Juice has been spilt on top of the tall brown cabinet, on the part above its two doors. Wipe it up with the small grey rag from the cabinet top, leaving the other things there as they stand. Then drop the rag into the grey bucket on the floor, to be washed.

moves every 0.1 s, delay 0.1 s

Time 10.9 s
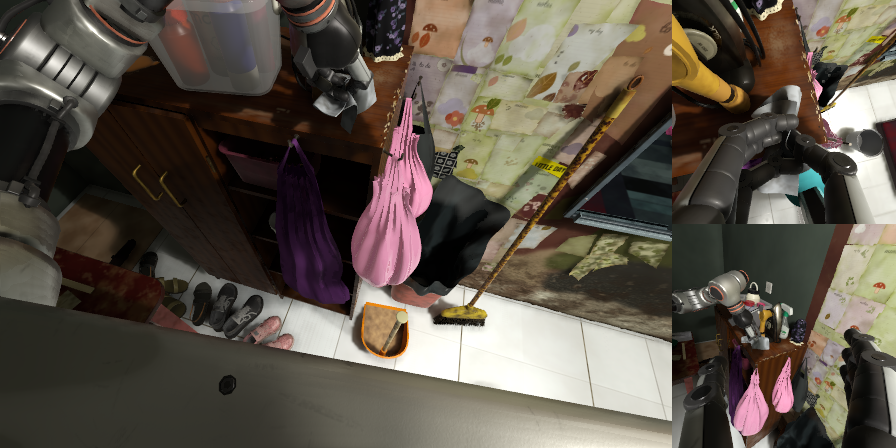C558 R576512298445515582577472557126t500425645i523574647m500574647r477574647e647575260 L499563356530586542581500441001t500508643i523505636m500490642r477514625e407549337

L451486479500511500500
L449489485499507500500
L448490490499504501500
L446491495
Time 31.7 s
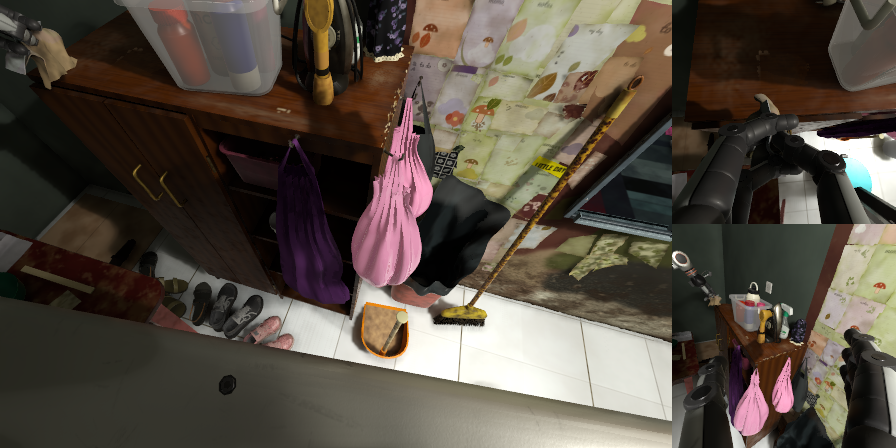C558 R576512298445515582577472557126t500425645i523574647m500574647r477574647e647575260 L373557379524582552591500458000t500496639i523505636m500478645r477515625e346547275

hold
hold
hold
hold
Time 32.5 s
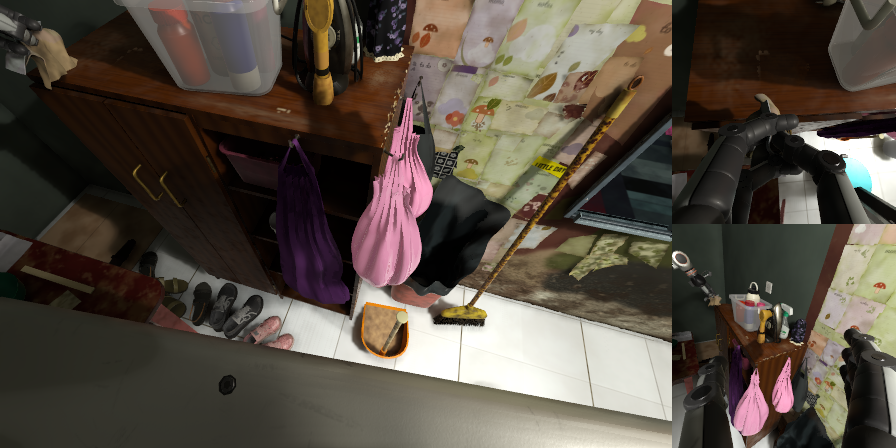C558 R576512298445515582577472557126t500425645i523574647m500574647r477574647e647575260 L373557379524582552591500458000t500496639i523505636m500478645r477515625e346547275

hold
hold
hold
hold
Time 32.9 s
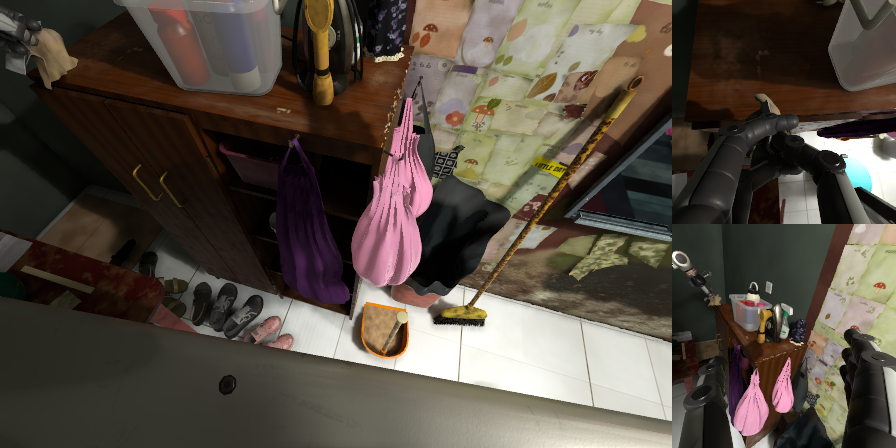C558 R576512298445515582577472557126t500425645i523574647m500574647r477574647e647575260 L373557379524582552591500458000t500496639i523505636m500478645r477515625e346547275

hold
hold
hold
hold
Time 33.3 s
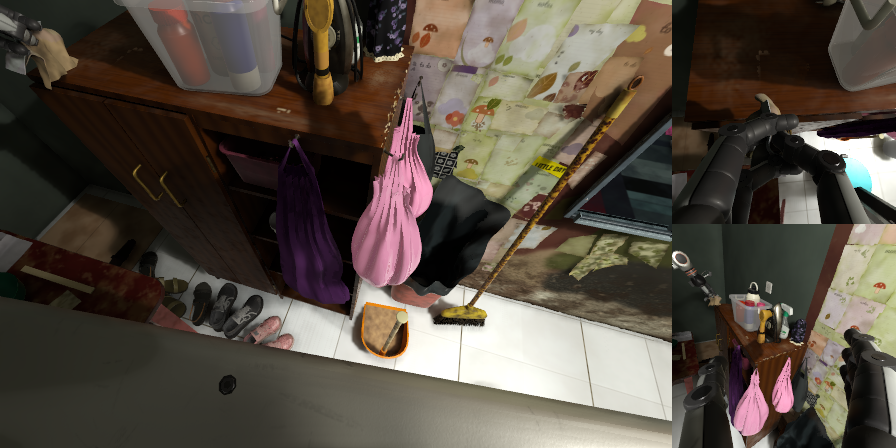C558 R576512298445515582577472557126t500425645i523574647m500574647r477574647e647575260 L373557379524582552591500458000t500496639i523505636m500478645r477515625e346547275

L500500502
L499503511499499500500
L498506522499497500500
L497509534499495501500
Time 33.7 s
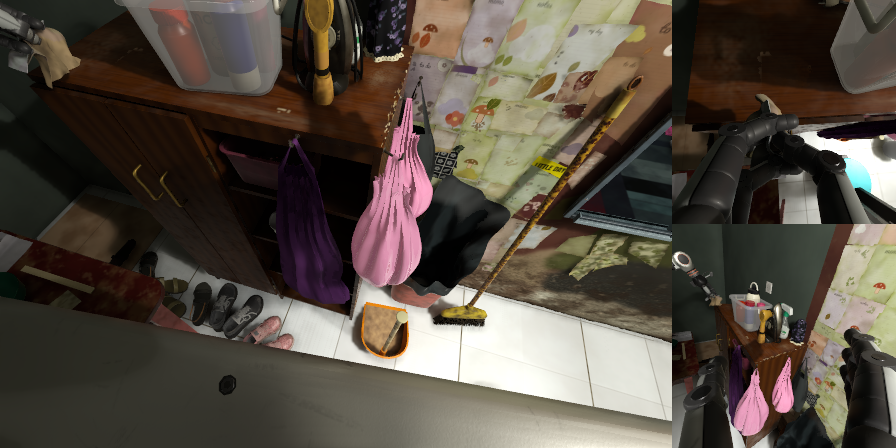C558 R576512298445515582577472557126t500425645i523574647m500574647r477574647e647575260 L372558383523582552592499460000t500496639i523505636m500478645r477515625e348549281

L496511541498494501500
L496512545498494501500
L496512546498493501500
L497513546499493502500
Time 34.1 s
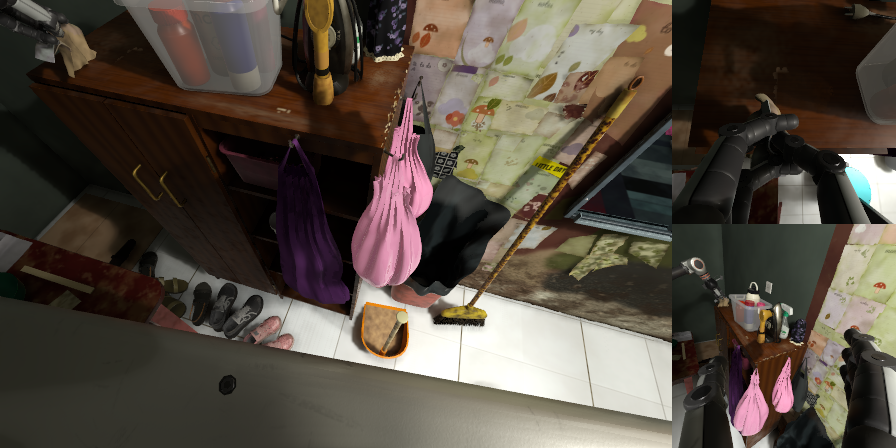C558 R576512298445515582577472557126t500425645i523574647m500574647r477574647e647575260 L370563402519584550595498468000t500496639i523505636m500478645r477515625e357553299

L497514546499493502500
L499519544499494501500
L501525540499495501500
L503528532500496502500
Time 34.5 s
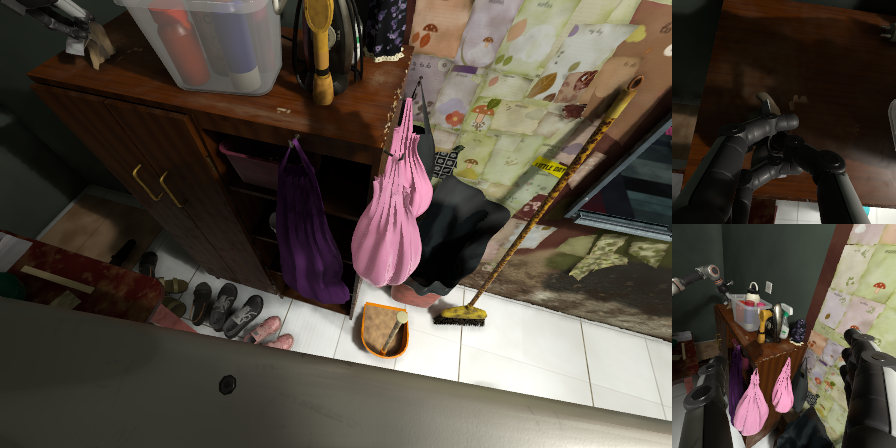C558 R576512298445515582577472557126t500425645i523574647m500574647r477574647e647575260 L370572421514586549597498476000t500495639i523505636m500478645r477515625e370552315

L505528524
L505523515501498501500
L504517509
L506509507
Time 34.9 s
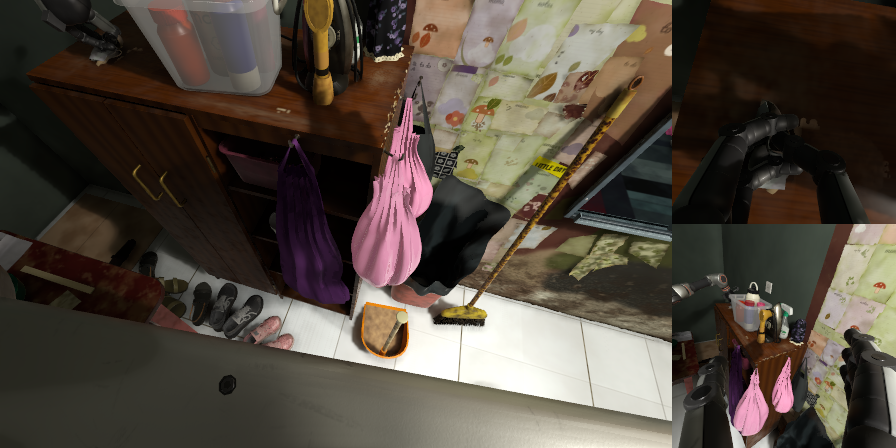C558 R576512298445515582577472557126t500425645i523574647m500574647r477574647e647575260 L372582428511586550598500478000t500495639i523505636m500478645r477515625e376554320

L510503507500500500500
L513502506
L515502504
L515502500500501500500
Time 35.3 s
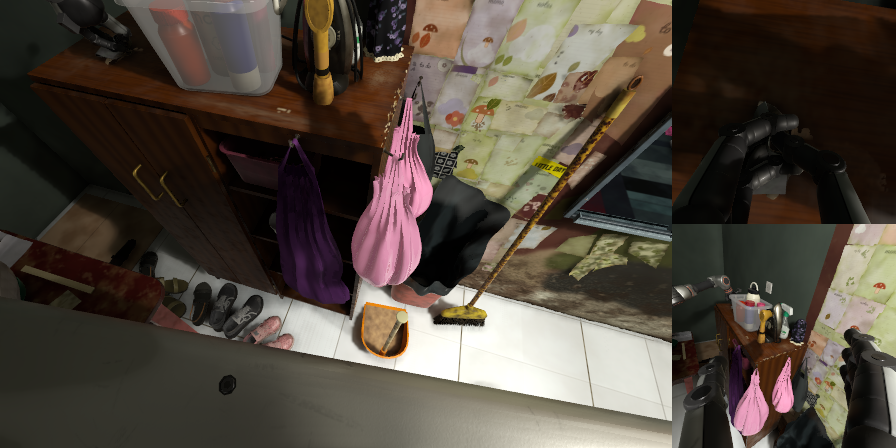C558 R576512298445515582577472557126t500425645i523574647m500574647r477574647e647575260 L377582430511586550598500478000t500495639i523505636m500478645r477515625e377554321

L515502497500503500500
L515502496500505499500
L515502495500507499500
L514502494499507500500
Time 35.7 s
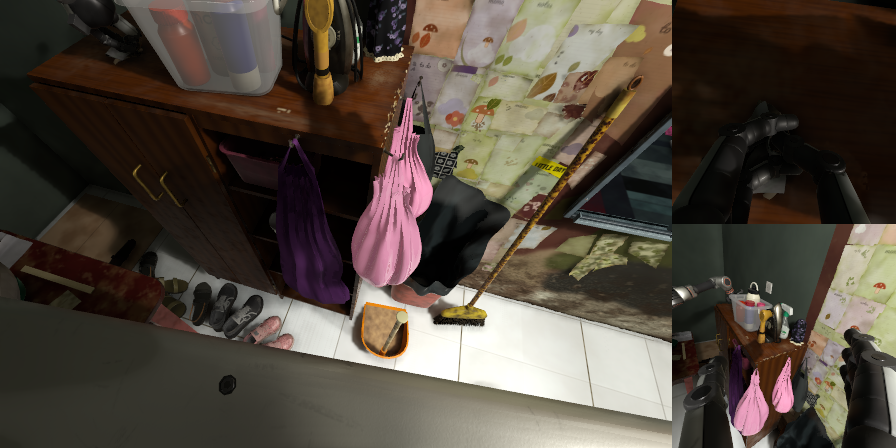C558 R576512298445515582577472557126t500425645i523574647m500574647r477574647e647575260 L383582429514586550596500472000t500495639i523505636m500478645r477515625e376556320

L513502493499507500500
L511502490499506499500
L507501486500505499500
L502501485
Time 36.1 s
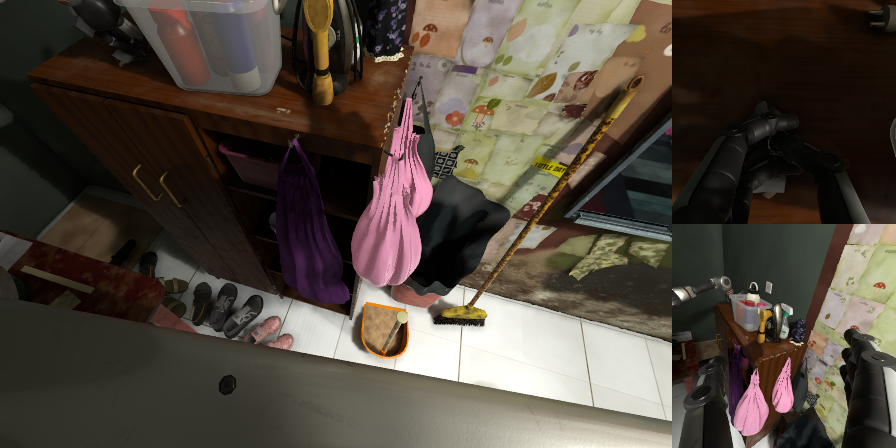C558 R576512298445515582577472557126t500425645i523574647m500574647r477574647e647575260 L387582424518586548593500464000t500495639i523505636m500478645r477515625e373558317

L497502485
L493501486499499499500
L489501489499497500500
L487501494499495500500
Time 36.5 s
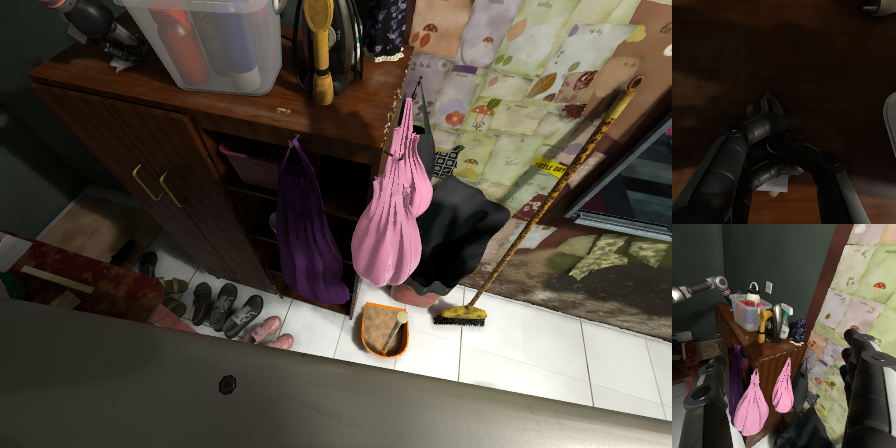C558 R576512298445515582577472557126t500425645i523574647m500574647r477574647e647575260 L385582419518586548594500465000t500495639i523505636m500478645r477515625e368559312

L485501498500494500500
L485500501500494499500
L485500503500494500500
L486500505500494500500
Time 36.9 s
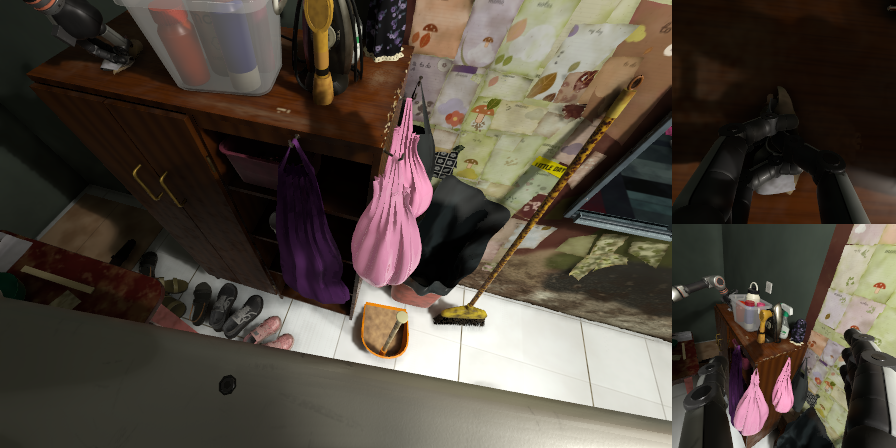C558 R576512298445515582577472557126t500425645i523574647m500574647r477574647e647575260 L378583419514586549597500474000t500495639i523505636m500478645r477515625e367558311

L487500506500495500500
L488500507
L490500509
L493500512
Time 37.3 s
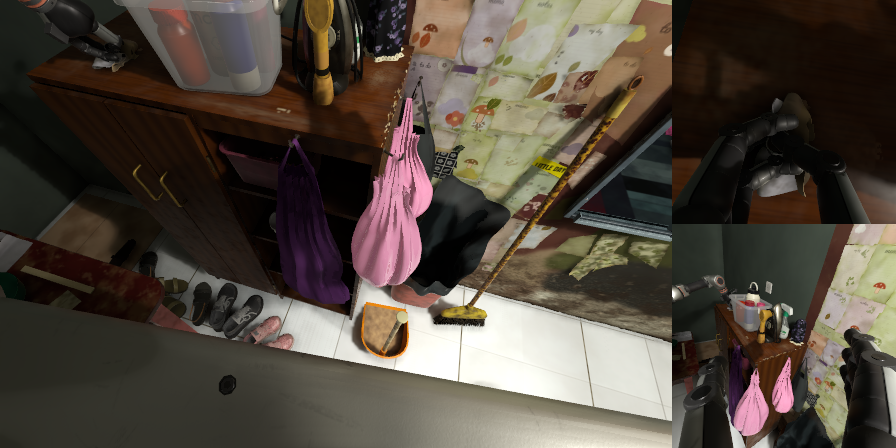C558 R576512298445515582577472557126t500425645i523574647m500574647r477574647e647575260 L373582422512586550598500478000t500495639i523505636m500478645r477515625e369557314

L497499511
L499488504
L498476494
L498467480501502500500
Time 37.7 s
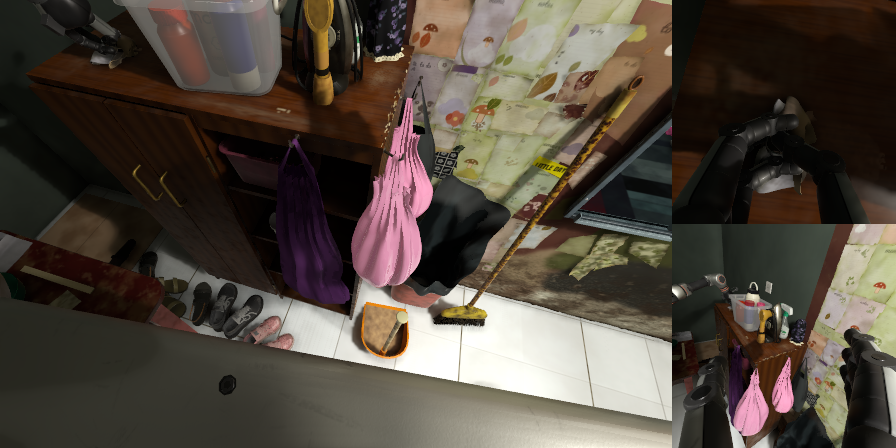C558 R576512298445515582577472557126t500425645i523574647m500574647r477574647e647575259 L372577423511586550598500478000t500495639i523505636m500478645r477515625e371554315

L498465468501504500500
L499470459502505499500
L500477453502506499500
L500483450501507499500
